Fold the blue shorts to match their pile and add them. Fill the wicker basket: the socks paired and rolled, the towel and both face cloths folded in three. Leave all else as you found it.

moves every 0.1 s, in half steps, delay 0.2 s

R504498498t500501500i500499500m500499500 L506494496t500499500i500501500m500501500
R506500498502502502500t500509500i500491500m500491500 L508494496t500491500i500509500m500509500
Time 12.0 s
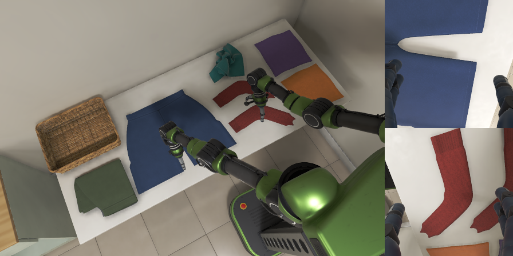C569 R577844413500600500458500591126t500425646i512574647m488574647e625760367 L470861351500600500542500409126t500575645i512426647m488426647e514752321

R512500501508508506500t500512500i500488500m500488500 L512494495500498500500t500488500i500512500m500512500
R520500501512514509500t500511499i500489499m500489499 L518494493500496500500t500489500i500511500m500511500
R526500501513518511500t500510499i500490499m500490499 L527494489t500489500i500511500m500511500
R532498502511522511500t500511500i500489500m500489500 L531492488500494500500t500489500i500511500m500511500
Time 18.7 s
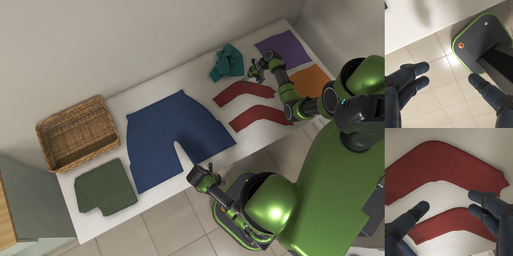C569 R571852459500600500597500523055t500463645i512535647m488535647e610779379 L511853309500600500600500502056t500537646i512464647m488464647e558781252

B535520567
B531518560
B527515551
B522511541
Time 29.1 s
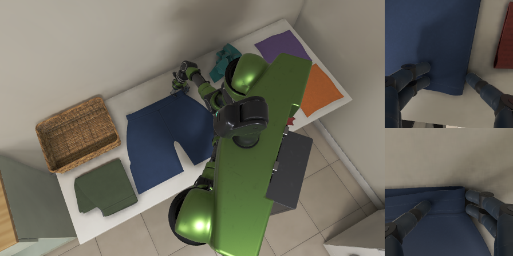C569 R470882460499600499587501550049t500466646i512531647m488531647e521791399 L544882380499600500584501554050t500533646i512466646m488466646e507793294

R496504496t500505500i500494499m500494499 L494504494t500495500i500504501m500504501
R496504496t500505500i500494499m500494499 L494504494t500495500i500504501m500504501
R496504496t500505500i500494500m500494500 L494504494t500495500i500504501m500504501
R496504496t500505500m500495500 L494504494t500495500i500505500m500505500
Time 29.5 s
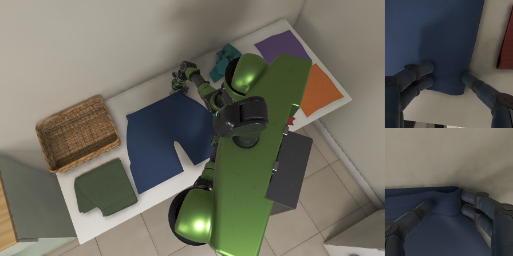C569 R469882460499600499587501550038t500470645i512525647m488525647e521791399 L543882380499600500584501554040t500527646i512470646m488470646e506794293

R496504496t500505500i500495500m500495500 L494506494t500495500i500505500m500505500
R496504496t500505500i500494500m500494500 L494506494t500495500i500505500m500505500
R496504496i500494500 Lt500494500i500505500m500505500
R496504496t500504500i500495500m500494500 L496504494t500494500i500504500m500505500
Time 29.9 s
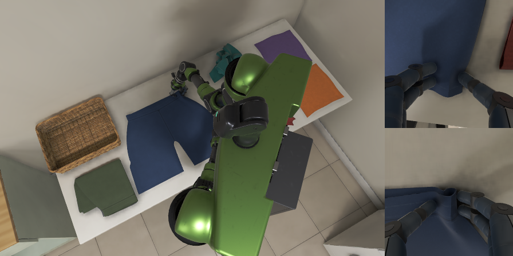C569 R468882459499600500587501550028t500474645i512519647m488519647e520791398 L542882379499600500584501554029t500521646i512475646m488475646e506794292

R496504496t500504501i500494500m500494500 L494504494t500494499i500504500m500504500
R496504496t500504501i500494500m500494500 L494504494t500494499i500504500m500504500
R496504496t500504500i500494499m500494499 L494504494t500495500i500504501m500504501
R496506496t500505500i500494499m500493499 L494504494t500496500i500504500m500504500
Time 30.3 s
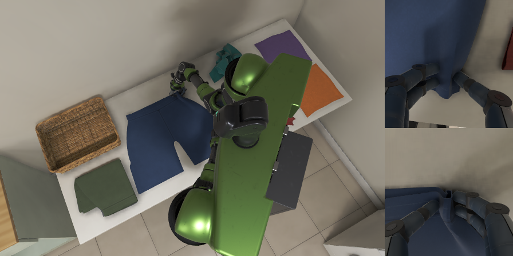C569 R467882459499600499587501550018t500478645i512513647m488514647e520791398 L541882379500600500584500554018t500515646i512479646m488480646e506794292

Rt500505500i500494500m500494500 Lt500496500i500504500m500504500
Rt500499500i500495500m500494500 Lt500495500i500504500m500505500
Rt500498500i500494499m500494499 Lt500495500i500504500
Rt500501500i500498499m500497499 Lt500495500i500504500m500504500
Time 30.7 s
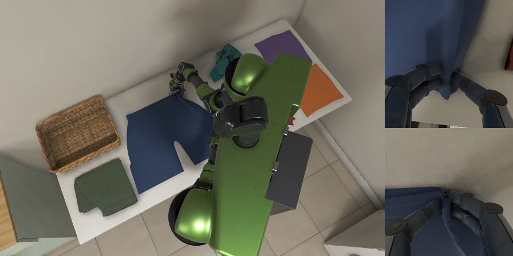C569 R466882458499600500587501550008t500483645i512507647m488508647e520791398 L540882378500600500584500554009t500510645i512484646m488484646e505795291

Rt500513496i500490495m500490495 Lt500494500i500505500m500505500
R500504498t500524489i500482490m500481489 Lt500499499i500505500m500506500
Rt500531483i500476486m500476485 Li500506500
Lt500496498i500502499m500502499
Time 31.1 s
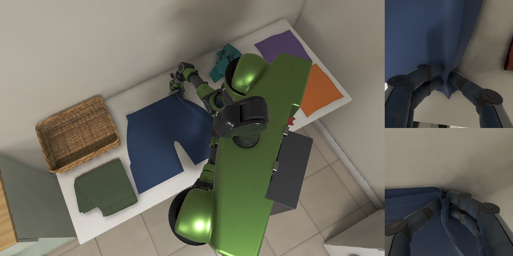C569 R466882458499600500587501550005t500483645i512504647m488505647e520791398 L540882378500600500584500554004t500507647i512485647m488486647e505795291

Rm500478487 Lt500483492i500510495m500510495
Lt500473485i500519491m500519491
Lt500468478i500525487m500525487
hold
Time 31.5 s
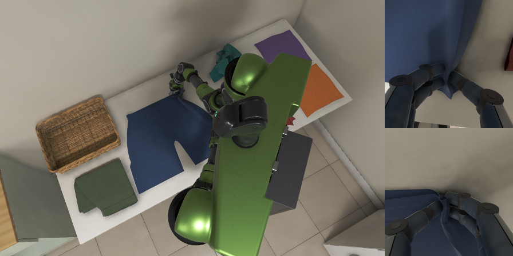C569 R466882458500600500587501550001t500485644i512503646m488503645e520791398 L540882378500600500584500554002t500506646i512487647m488488647e505795291

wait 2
R502498498
R502494498500500498500 L500504496
R500486498498500498500 L498500494502500500500
R498480498496500500500 L496496494504500500500
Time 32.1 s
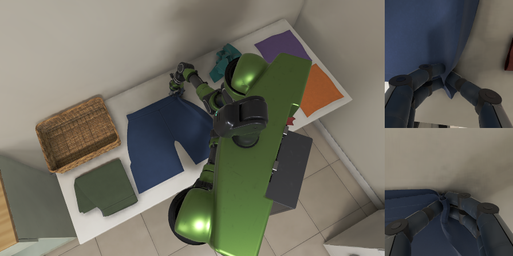C569 R466882458500600500587500550000t500485644i512503646m488503645e520791398 L540882378500600500584500554000t500503645i512487646m488488646e505795291

R498472496494500502500 L494490492506500500500t500471480
R496468496494500502500 L492480492506500500500
R492464494494500502500 L487470487506500500500i500524488
R490460491492500502500 L481460485506500498500
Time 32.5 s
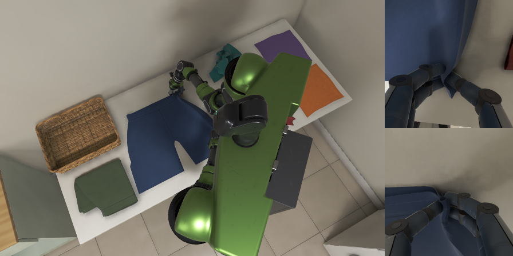C569 R466879458500600497587502550000t500486643i512503646m488503646e520792398 L539881378500600502584499554000t500503644i512488646m488488646e504795289

R486458491492500504500 L473452482508500496500
R484458491492500504500t500527485i500478487 L469446480510500497500
R481460489492500504500 L463442478510500497500
R477460487492500504500 L459438476508502494500
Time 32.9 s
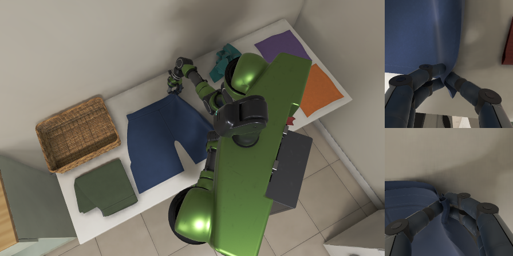C569 R464872457498600493587505550000t500486643i512502646m488503645e520792397 L535874376501600507584495554000t500503644i512488646m488489646e502797282

R475462485 L452436471508502492500
R473464484494502504500 L448434469510502493500
R471466480494502504500 L444434467510500493500
R467466480494502504500 L440434467510500493500
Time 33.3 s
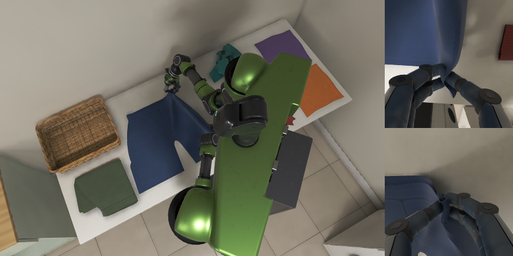C569 R459865455497599489587509549000t500486643i512502646m488503645e519791397 L527862372505599513584489553000t500503644i512488646m488489646e499799271

R465468480494500502500 L436436464511500491500
R463470480494500504500 L432438462511502491500
R461472478 L428442460509502490500
R461474476498502504500 L424446460509502490500
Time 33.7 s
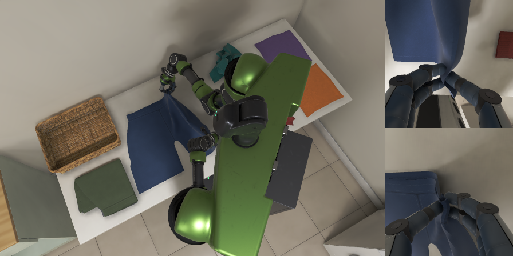C569 R453860452495599485587512548000t500486643i512502646m488503645e518791397 L516851366511598519583481552000t500503644i512488646m488489646e498800261

R459476476498502504500 L422450458509500490500
R457480474498502504500 L420454458508500492500
R455482475498502504500 L418462453
R455484473 L416468455504502498500
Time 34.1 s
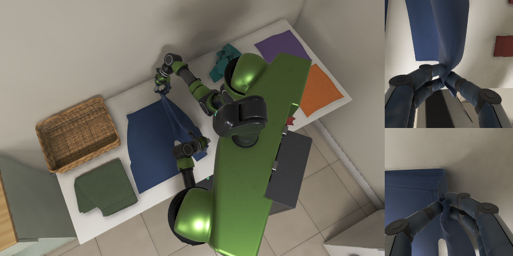C569 R446856448493598483587515547000t500486643i512502646m488503645e516791396 L503841359517595525582472550000t500503644i512488646m488489646e499799253

R455488473500502502500 L414476453
R455490473500502502500 L414482453500502500500
R457492476500504504500 L420488458500502500500
R461494476 L428494462500502502500
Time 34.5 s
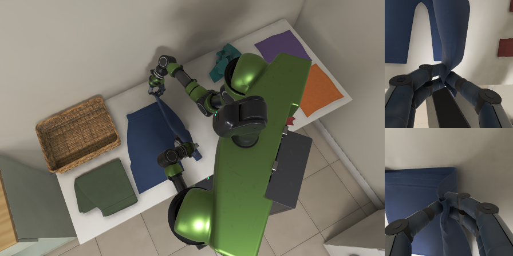C569 R438853444491598482587516546000t500486643i512502646m488503645e513791396 L488836351519594527582469548000t500503644i512488646m488489646e503799252

R467498480 L440500467
R473498482502502502500 L450502471498502502500
R481498487 L461502478
R485498489 L471502484
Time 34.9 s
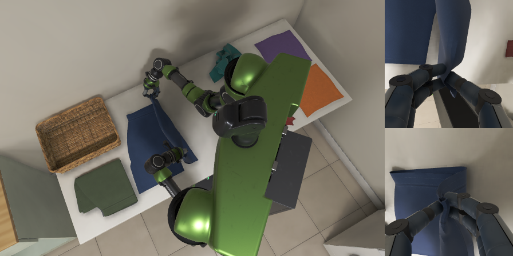C569 R431853440490598482588517545000t500486643i512502646m488503645e510790395 L475835345519594528583469547000t500503644i512488646m488489646e504799254

L485500489
L494500494
L500500496500500502500
hold
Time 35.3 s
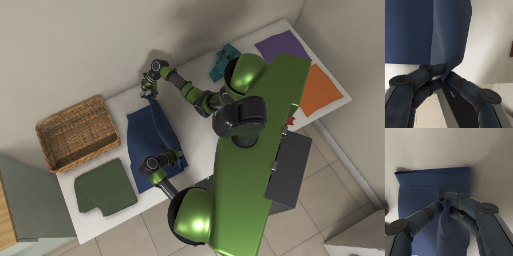C569 R428853439489598483588517545000t500486643i512502646m488503645e509790394 L470835342519594527583470547000t500503644i512488646m488489646e503799256

L502498498
hold
hold
hold
hold
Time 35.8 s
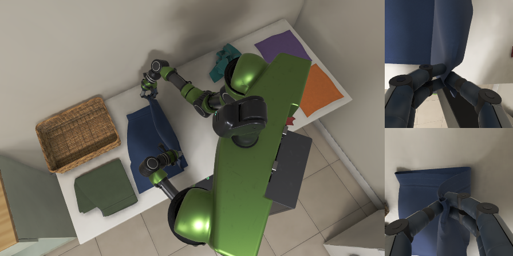C569 R428853439489598483588517545000t500486643i512502646m488503645e509790394 L470835342518595527583471547000t500503644i512488646m488489646e503799256

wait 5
R496498496 L492496496
R490498491 L482496491500502502500
R483498487502500502500 L467498484
R477500485504502502500 L457504478
R469504480 L444508469498500504500
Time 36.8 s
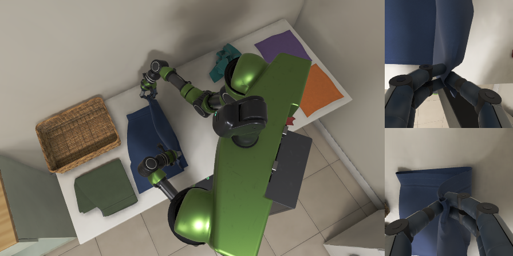C569 R427853438489598483588517545000t500486643i512502646m488503645e509790394 L468835342518595526583471547000t500503644i512488646m488489646e502799257

R465508478504502502500 L436514464
R461510478504502502500 L428520460498496508500
R459512476506502502500 L426526460499494510500
R459514476506504500500 L428530460499492512500
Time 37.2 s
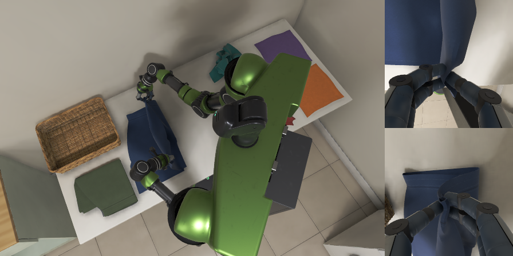C569 R421854435488598485588517544000t500486643i512502646m488503645e507789393 L458837337517595526584472547000t500503644i512488646m488489646e500799259

R461518476506504500500 L432532460497494512500
R465520478508504502500 L434536462495494512500
R467522480508502502500 L436540464493496512500
R469524480508502502500 L440544469493498512500
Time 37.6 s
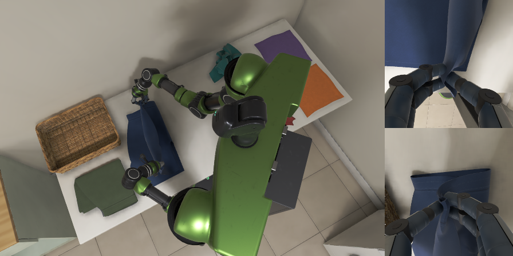C569 R414858431488599489589516543000t500486643i512502646m488503645e503788392 L444842330510596526584478550000t500503644i512488646m488489646e498800261

R469524482508502500500 L446546471491500512500
R473528482508502500500 L449550473489504509500
R475530485508502500500 L453552473486506507500
R477532485510502501500 L457554478486508503500
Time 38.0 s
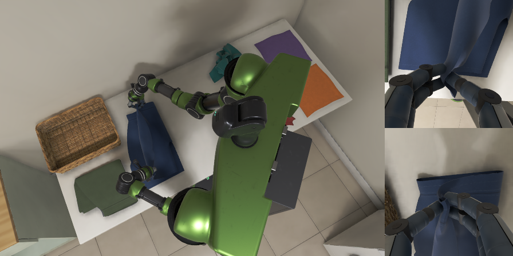C569 R408862428487599494589514543000t500486643i512502646m488503645e500787391 L433851324503598521584486552000t500503644i512488646m488489646e494799263

R481532485510502501500 L463556480484510501500
R483534487510502501500 L469558484484510499500
R487534489510502501500 L473560484484510499500
R488534493510502501500 L479560489486508501500
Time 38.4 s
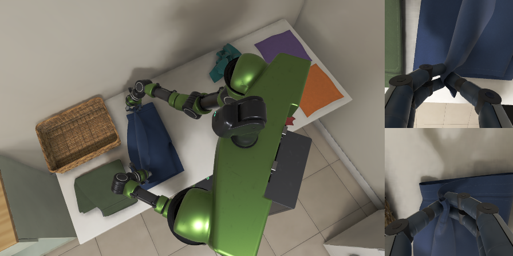C569 R404868426487599499590512542000t500486643i512502646m488503645e496785391 L426861320503599512587491549000t500503644i512488646m488489646e487799267

R492534492508502498500 L484558491488506503500
R494530494508502498500 L490552493490502505500
R498524496 L496544496492500506500
R502518496506500500500 L498534498494500506500
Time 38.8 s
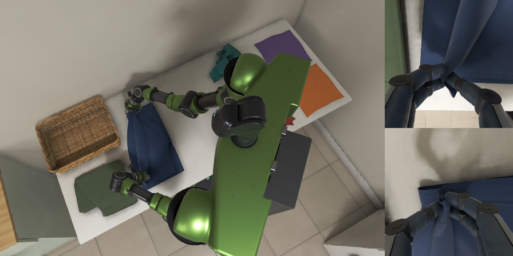C569 R401875425488599505590509542000t500486643i512502646m488503645e492783391 L422872318503600504589496545000t500503644i512488646m488489646e480798270

R502512498 L502524498
L502514498
hold
hold
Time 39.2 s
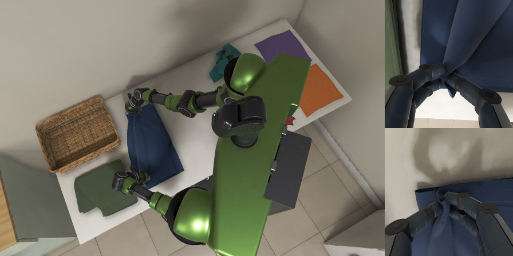C569 R401879424488599508590507542000t500486643i512502646m488503645e490782391 L421878318500600500589500545000t500503644i512488646m488489646e479797272

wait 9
R502500498t500524487i500482489m500482489 Lt500475483i500521490m500521490
Rt500511495i500497496m500497496 Lt500493494i500509496m500508496
Rt500495501i500515500m500514501 Lt500514500i500494500m500493500
Rt500489502i500520501m500520501 Lt500521502i500488501m500488501
Rt500487503i500520501m500520502 Lt500522502i500486501m500485501
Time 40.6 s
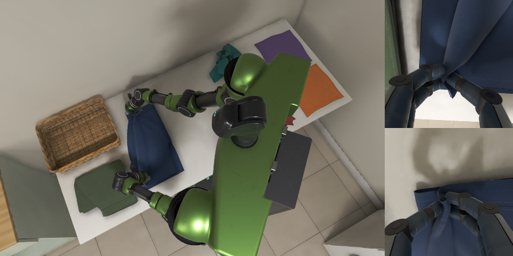C569 R401879424488599508590507542001t500487643i512505645m488505645e489781391 L421878318500600500589500545000t500504644i512489645m488489646e479797272

Ri500511501m500512501 Lt500513501i500492501m500491501
Rt500497500i500504500m500504500 Lt500504500m500497500
hold
Rt500501500i500499500 Lt500499500
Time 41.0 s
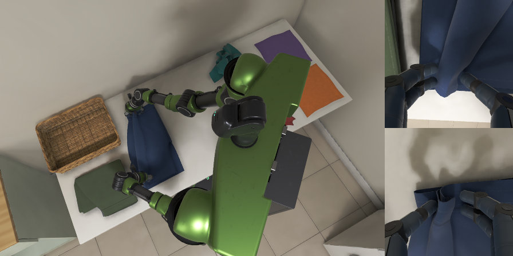C569 R401879424488599508590507542033t500475646i512524646m488524646e489781391 L421878318500600500589500545032t500526645i512476646m488476646e479797272

Rt500502500i500498500m500499500
Rt500506499i500496499m500496499
Rt500509497i500493498m500493498
R500496498t500506498i500495499m500495499 L500498498
R498496498t500502500i500498500m500498500 L496498496
R494496496t500499501m500500501 L492498494
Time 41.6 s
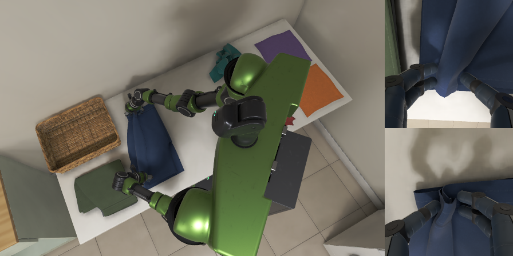C569 R401879424488599508590507542021t500482643i512519645m488519645e489781391 L421878318500600500589500545032t500525645i512476647m488476646e479797272

R490496493500500502500t500498501i500501501m500501501 L488498493
R486496491498500504500 L484496491
R485494489498500504500t500499501 L481494489
R483494487498500504500t500499501 L477494487
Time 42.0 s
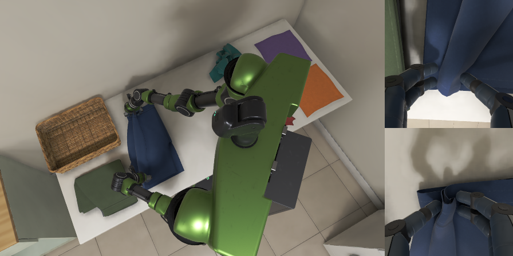C569 R399879424488599508590508542021t500481644i512519646m488519646e488780392 L419878317500600500589500545032t500525645i512476647m488476646e478797272

R481492487498500504500 L475494485
R479490487498500506500 L477492485
R481490487498500506500 L477492487
R481490485498500508500 L477490487
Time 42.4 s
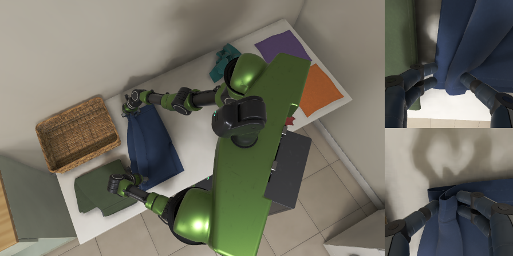C569 R396878422485599506590511542022t500480645i512519646m488519646e485778392 L415877315500600500589499545032t500525645i512476647m488476646e475796272

R481488487498500508500 L477488487
R481488487498500508500 L477486485
R483486487498500508500t500496500i500504500m500504500 L477486487
R483484487496500508500 L475486487m500499501
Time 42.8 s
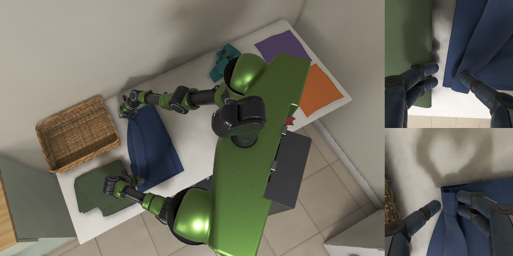C569 R391877420481598505590515542022t500480645i512519646m488519646e482775393 L411876313500600500589500545031t500525645i512477646m488477646e472795273

R487484489496500506500 L479484487
R489480489498500506500t500498500 L483482489
R490478491 L484480491
R494476492 L484478491
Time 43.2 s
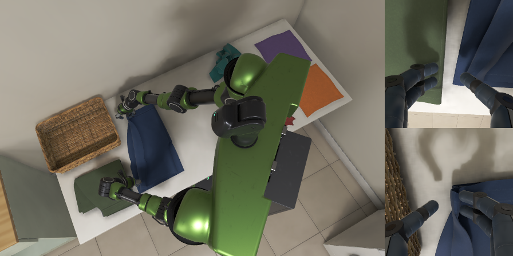C569 R388875418477597503589520541030t500476645i512523646m488523646e480773393 L406873311500600500589499545031t500525645i512477647m488476647e469794273

R492472494 L486474491500500502500
R494474492 L488474491
R496474494 L492476494
R498478496 L496482496
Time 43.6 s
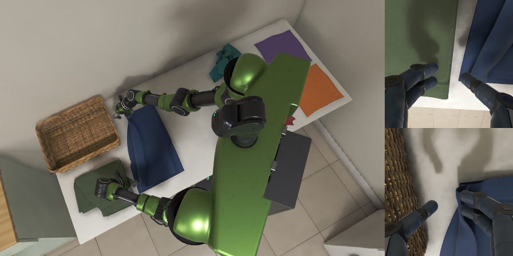C569 R386871417476597503589521541031t500475645i512523646m488523646e482776391 L403869309500600500589500545031t500525645i512476647m488476647e467794273

R500484498 L496484498
R500488498
L500494498
hold
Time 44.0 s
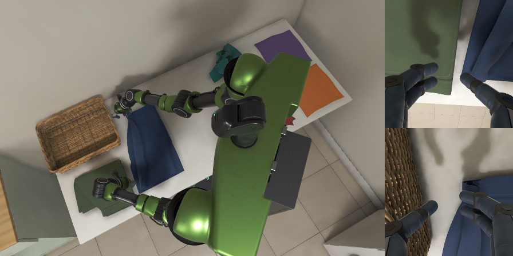C569 R385868416476597503589521541031t500475645i512523646m488523646e484778389 L402866308499600500589500545031t500525645i512476647m488476647e467794272

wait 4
R504496500 L502498500
hold
hold
R504498498
hold
hold
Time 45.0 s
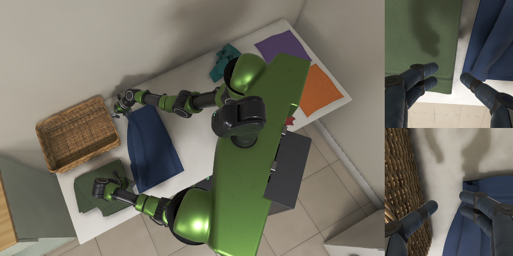C569 R385868416476597503589521541031t500475645i512523646m488523646e485779389 L402866308500600500589500545031t500525645i512476647m488476647e467794272

R507496488 L506498506
R513496477498500500500 L509498513498500502500
R522496461 L513498523498500506500
R529496450496500502500 L516500531496500508500
R536496436496498502500 L522498541495500510500
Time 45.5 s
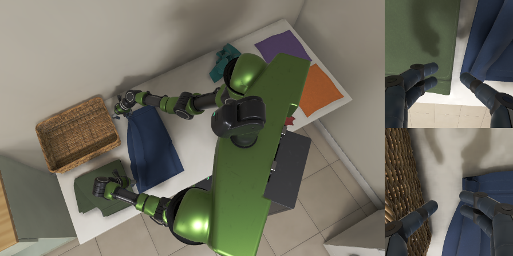C569 R386868414476597502589521541031t500475645i512523646m488523646e487781388 L403866310499600500589501545031t500525645i512476647m488476647e467794273

R540496426494498504500 L525498547495500512500
R544496424494498504500 L527500550495500512500
R546498422494500504500 L527500552495500514500
R544498426494500504500 L527500550495500514500
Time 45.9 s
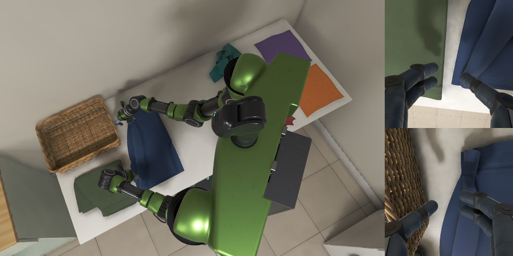C569 R392867403475597499588523541031t500475645i512523646m488523646e497788381 L406866317493600497589508545031t500525645i512476647m488476647e471795274

R542498432494500502500 L527500548495500514500
R541498438494498502500 L528502544493500512500
R539498444494498504500 L526500541495500514500
R537498450494498504500 L526502537495500514500
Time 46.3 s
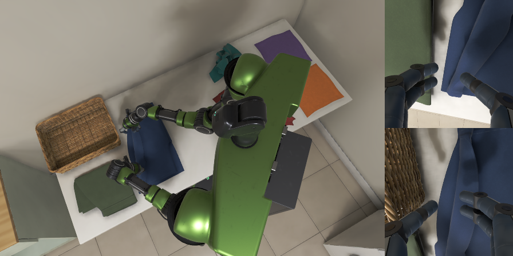C569 R400867390473596496588526540031t500475645i512523646m488523646e508794374 L410866326485599493588517544031t500525645i512476647m488476647e475796276

R534498456492500504500 L526502532495500514500
R532498462 L527502528495500514500
R530500470494498504500 L527502524495500514500
R527500477494498504500 L527502520495500512500
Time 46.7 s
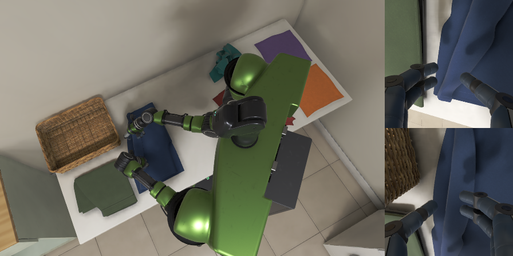C569 R406867381471595492587530540031t500475645i512523646m488523646e517797370 L415867333477597489586526544031t500525645i512476647m488476647e479796277

R525498485494498504500 L527504518495500512500
R522500493494500502500 L525512513
R518504499494500502500 L525522511498500504500
R518520503 L524532509
